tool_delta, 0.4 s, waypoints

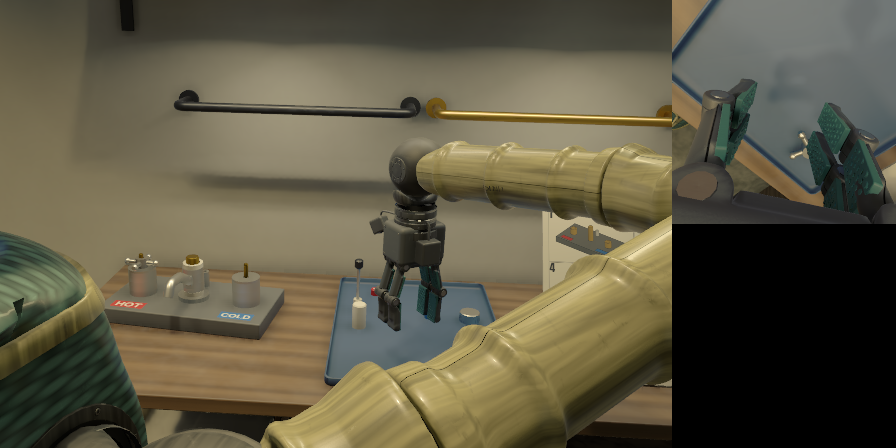R 125 445 955, 0 100 1, 90 0 45, 60. Base. Camera 536, 1 30 95, 100 -2 0

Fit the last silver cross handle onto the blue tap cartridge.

R436556517500499503501
